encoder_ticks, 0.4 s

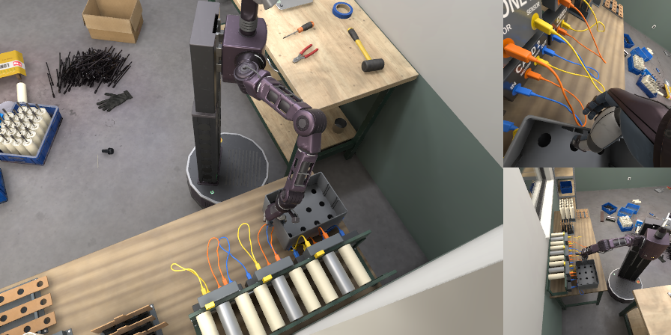R joints 111 42 133 86 32 29 -89, 234 -590 885, 37 -4 -93, -92 -14 -36, 37, tips 12 14 105, 18 64 106, 4 64 105, -10 64 102, -23 66 92. Torso joints 715. Base. Camera 55 -1106 2232, 4 49 -87, 100 6 8
3308,2523,3564,3029,2412,2382,1033,37,12,14,105,18,64,106,4,64,105,-10,64,102,-23,66,92,715,0,0,2048

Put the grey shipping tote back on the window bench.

3408,2397,3477,3204,2401,2315,1022,37,13,14,105,18,64,106,4,64,105,-10,64,102,-23,66,92,714,0,0,2048
